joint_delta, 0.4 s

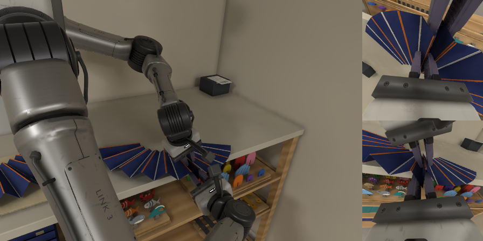R joints 4 47 -30 96 140 -62 53, 389 -212 845, 7 100 0, 93 -6 37, 12. L joints 76 -11 -108 92 56 -92 21, 393 -151 871, 39 15 -91, -92 1 -40, 12. Torso joints 430. Base. Camera 19 -650 1315, 50 73 -46, 84 -54 7

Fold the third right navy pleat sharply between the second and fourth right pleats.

R479511503525510531492494 L502502499516495500501495 T498
